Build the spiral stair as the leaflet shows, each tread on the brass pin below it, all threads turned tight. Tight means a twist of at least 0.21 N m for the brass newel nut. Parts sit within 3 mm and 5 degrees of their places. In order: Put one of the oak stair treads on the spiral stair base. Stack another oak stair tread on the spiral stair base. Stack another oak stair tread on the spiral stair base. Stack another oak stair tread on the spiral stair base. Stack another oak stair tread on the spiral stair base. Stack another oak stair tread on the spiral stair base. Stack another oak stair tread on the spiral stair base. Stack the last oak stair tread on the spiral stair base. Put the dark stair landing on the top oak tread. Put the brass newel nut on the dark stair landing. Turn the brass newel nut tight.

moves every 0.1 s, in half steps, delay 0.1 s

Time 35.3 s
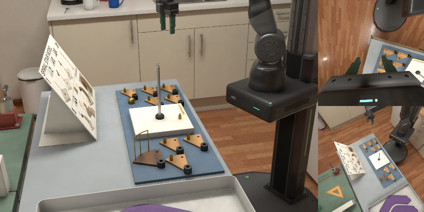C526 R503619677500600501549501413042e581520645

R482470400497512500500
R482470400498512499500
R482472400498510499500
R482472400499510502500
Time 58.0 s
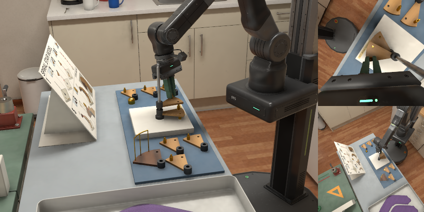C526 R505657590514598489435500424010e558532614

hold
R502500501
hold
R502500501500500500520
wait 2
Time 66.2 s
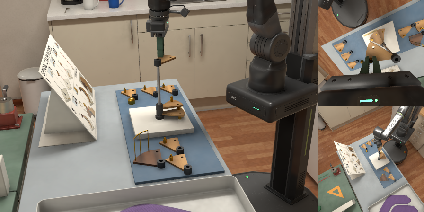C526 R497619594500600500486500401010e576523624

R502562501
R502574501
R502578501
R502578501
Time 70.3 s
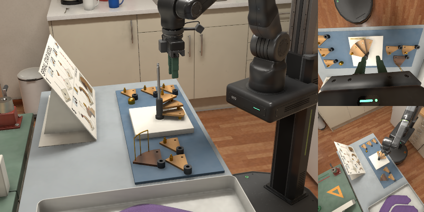C526 R507630566500600501528501404030e574526611

R492570423498472499500
R487572429497472500500
R482576435499472502500
R477578439499472502500
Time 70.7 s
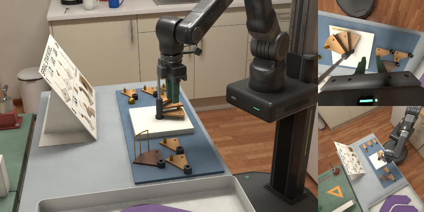C526 R504646550500600501548501412030e566535596

R476576446500474500500
R476570456498476499500
R480556470497482500500
R486542482499486502500
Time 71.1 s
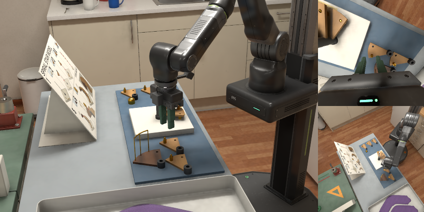C526 R499661540500600500562500422030e558546585

R493522492
hold
hold
hold
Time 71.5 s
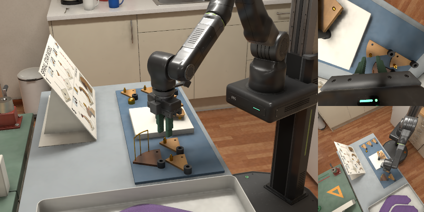C526 R498664538500600500565500424030e556548583

hold
hold
hold
R500498503
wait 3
R500518503
R500538503
R500542503
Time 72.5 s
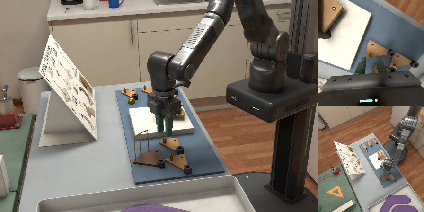C526 R498667539500600500565500424030e555550582

R499530502
R500516503
hold
hold
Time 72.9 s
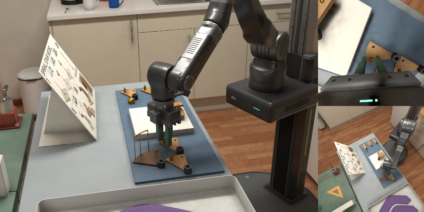C526 R498673539500600500565500424030e554552580

hold
R502498501500500500470
hold
hold
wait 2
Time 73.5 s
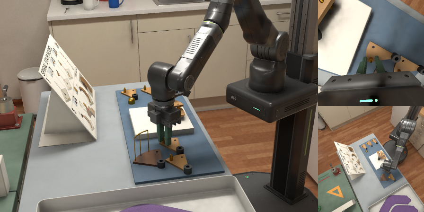C526 R498672539500600500565500424010e554552580

hold
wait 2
R502474501
R504448505
R518428519497504500500
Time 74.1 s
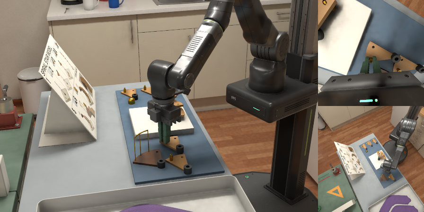C526 R498667539500600500565500424010e556549582

R533424536498510499500
R540420549500512500500
R543422556501510498500
R539422561501510498500
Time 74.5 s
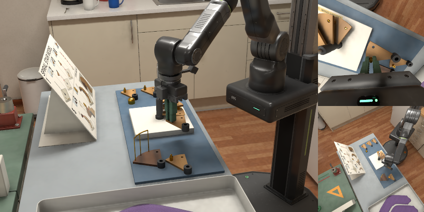C526 R506651548500600500559500419010e565537594

R533422566500512500500
R524424570500512500500
R518424572501512498500
R506426573501510498500
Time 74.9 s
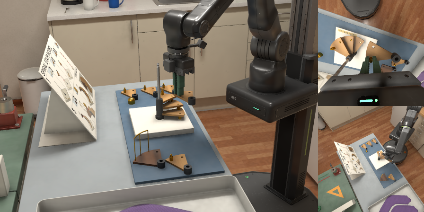C526 R511635562500600499552500414010e575527609

R495426575500510500500
R478430577500512500500
R465436574503512500500
R450446570503510500500
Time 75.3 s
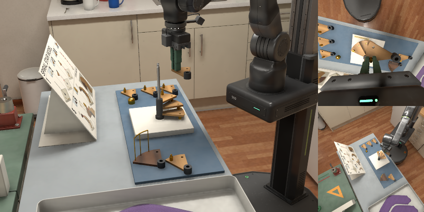C526 R507620578500600499544499410010e580522621

R439454566500510500500
R430466557500510500500
R430480547502510501500
R443500531502508501500
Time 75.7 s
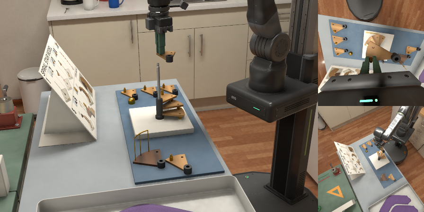C526 R493612590500600500538500407010e574523623

R462510519
R484510508500502500500
hold
hold
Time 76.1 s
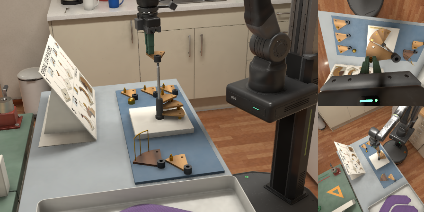C526 R487614593500600500536500407010e570525622

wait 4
R503498500
hold
hold
hold
R503512500
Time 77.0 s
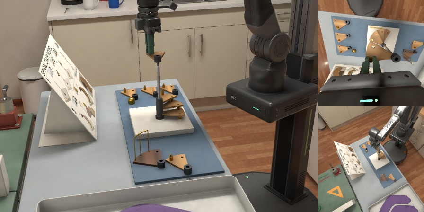C526 R488614593500600500536500407010e570525622

R503526500500498500500
R502530501
R502532501
R502550501
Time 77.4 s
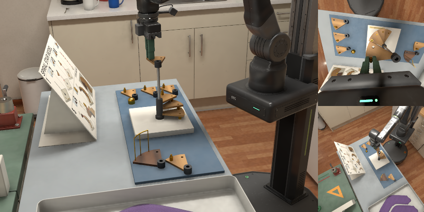C526 R488620593500600500537500407010e568526621

R502572501
R502582501
R502582501
R503576500
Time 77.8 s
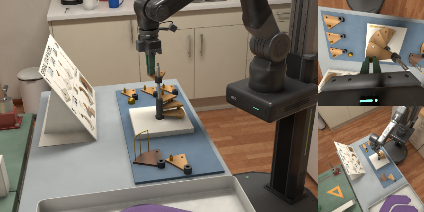C526 R487637593501600500536500407010e562529617

R503566500
R502546501
R503528502
R504512501
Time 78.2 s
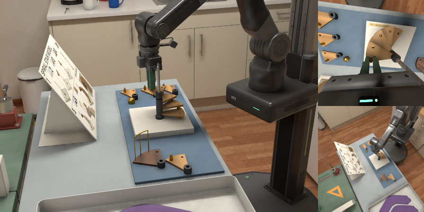C526 R488648593500600500536500407010e557532614

R504504501499502502500
R504500501502502501500
hold
R502500501
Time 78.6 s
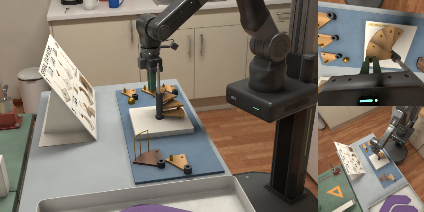C526 R488649593500600500535500406010e557532614

hold
R502500501500500500520
hold
hold
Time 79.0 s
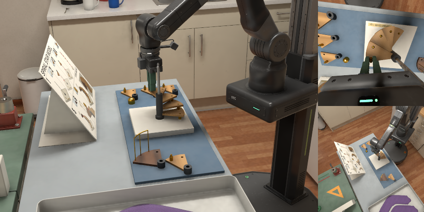C526 R488649593500600499535499406010e557532614

hold
hold
hold
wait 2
R503476500
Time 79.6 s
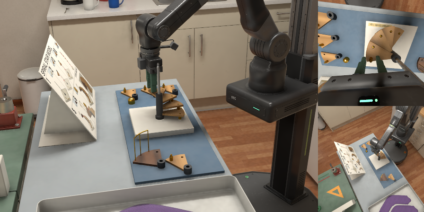C526 R488649593500600500535500406030e557532614

R501452506
R498444529500494500500
R493452558500490500500
R489474583500486500500
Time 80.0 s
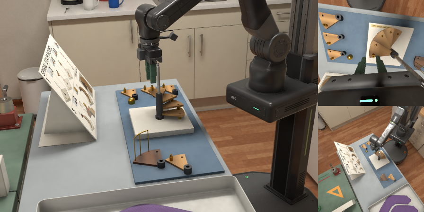C526 R487639599500600500539500408030e561529619

R488496594500486500500
R486516596500486500500
R486526596502486501500
R487536591502486501500
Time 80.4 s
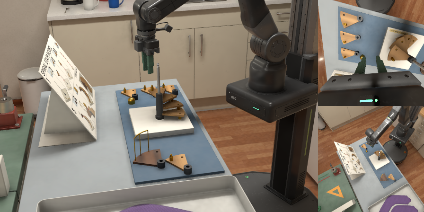C526 R483641619500600499549499413030e559529627

R488544587502484501500
R488554584500484500500
R489558580500486500500
R492558569502488501500
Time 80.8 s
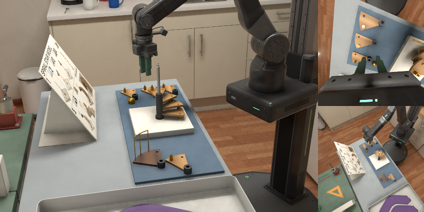C526 R480652637500600499558499419030e550533633

R496556558502488501500
R497548540502490501500
R498538526502494501500
R501520511
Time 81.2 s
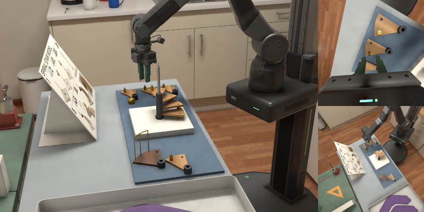C526 R479663647500600500564500423030e542537636

R503506502500498500500
hold
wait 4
R501496498
hold
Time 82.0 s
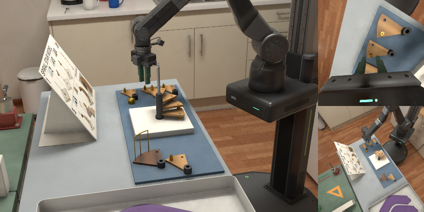C526 R479664647500600500565500424030e541538636

hold
hold
R503518500
R503538500
R501540498
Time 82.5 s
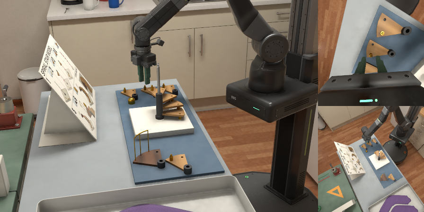C526 R479667647500600500565500424030e539540636

R501530498
R503516500
hold
hold
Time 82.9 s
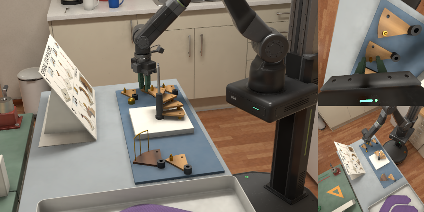C526 R479673647500600500565500424030e536542636

hold
R503498500502500501470
hold
R503498500500500500500
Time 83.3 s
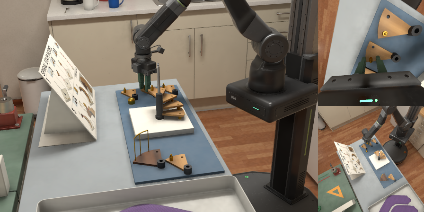C526 R479672647500600500565500424030e536542635

hold
hold
hold
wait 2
R501472498
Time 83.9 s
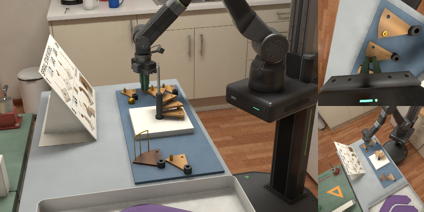C526 R479673647500600500565500424010e536542636

R502444494
R505420481500496500500
R504412462500492500500
R503410447500490500500
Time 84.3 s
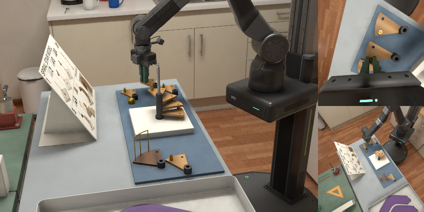C526 R479658643500600500567500426010e546535634

R502412438500490500500
R503414434500490500500
R504416430500490500500
R505420425500492500500
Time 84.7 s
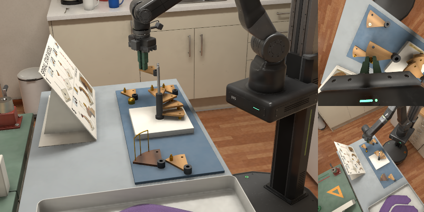C526 R479639629499600500572501431010e557529630

R504422422498492499500
R504426420498490499500
R504430417500490500500
R503436414500494500500
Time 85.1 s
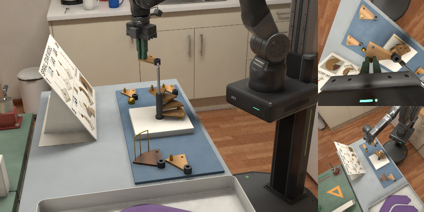C526 R480623611500600501577501436010e563527626

R503440411
R503450411
R504464417
R503488437
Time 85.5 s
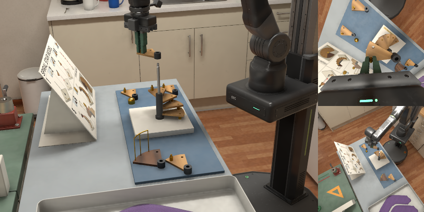C526 R480613592500600501577501436010e565527620

R503506457
R503510480
hold
hold
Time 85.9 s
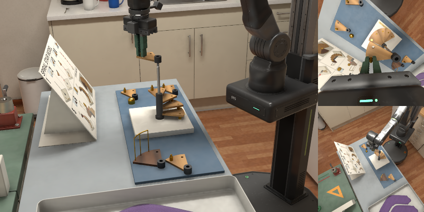C526 R480614586500600500577500436010e564528617

hold
hold
R502498501
R500498503
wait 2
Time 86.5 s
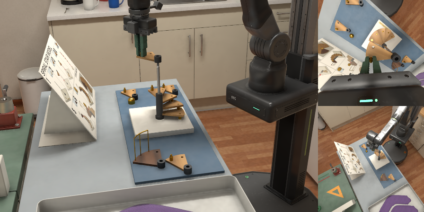C526 R480614587500600500577500436010e564528617

hold
R503512502
R502524504
R500526503
R502524501
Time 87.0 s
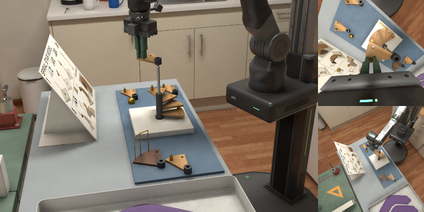C526 R480618587500600500577500436010e563529617

R503540500
R503560500
R502570501
R502572501
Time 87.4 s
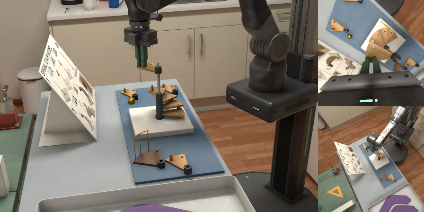C526 R480628587500600500577500436010e559531615

R502566501
R502556501
R503540502
R502524501
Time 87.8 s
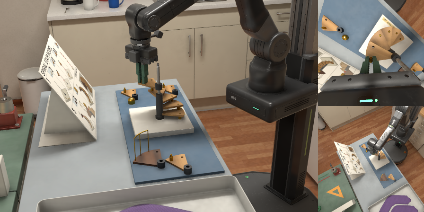C526 R480642587500600500577500436010e555534612

R502510501
hold
hold
R502500501502500501520
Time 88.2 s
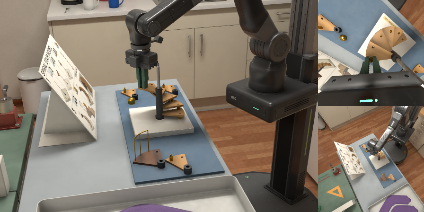C526 R480644587500600500577500436010e554535612

hold
hold
hold
hold
hold
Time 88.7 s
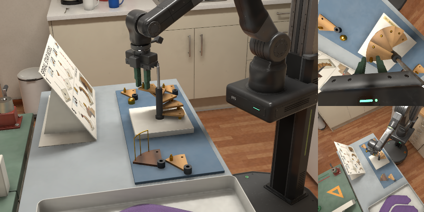C526 R480644587500600500577500436030e554535612

hold
hold
R502472501
R501448506
R490444533500502500500
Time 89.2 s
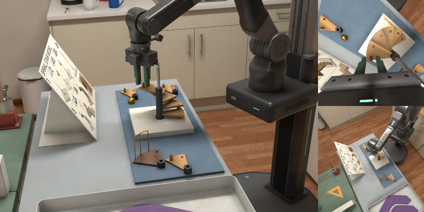C526 R480639588500600500577501436030e556533613

R477460566500506500500
R467486588500508500500
R464508596500510500500
R464526596500510500500
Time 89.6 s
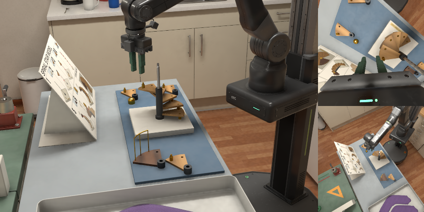C526 R473635604500600500574500432030e554532620

R465536594500508500500
R466544590500508500500
R468550587500510500500
R469558582502510501500
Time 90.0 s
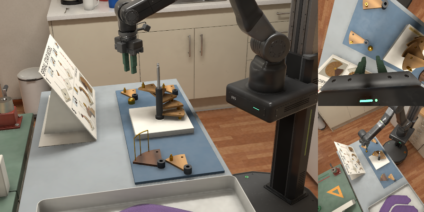C526 R465644624500600499569499427030e544537627

R472562579502508501500
R476564570502508501500
R479562560502508501500
R485554542500506500500
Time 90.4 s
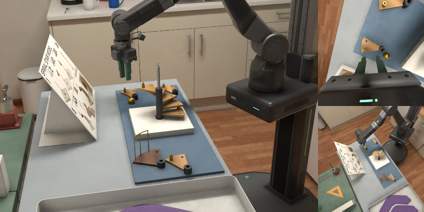C526 R459658639500600500564500423030e534544632

R492542527500504500500
R499522512
hold
hold
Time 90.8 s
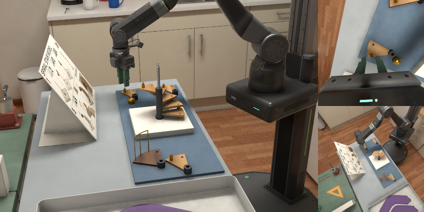C526 R458664643501600500563500422030e530548634

hold
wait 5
R502518497
R502536497
R504540498
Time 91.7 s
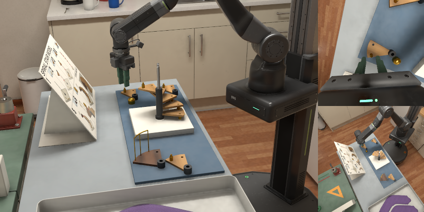C526 R458667642501600500563500422030e528549633

R503530500
R503514500500500503500
R503504500
hold
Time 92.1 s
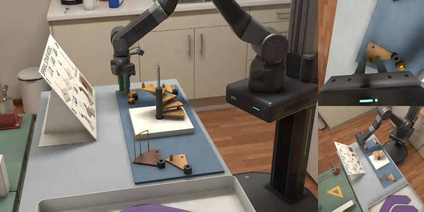C526 R458672642500600500563500422030e526551633

hold
R503498500500500500470
hold
hold
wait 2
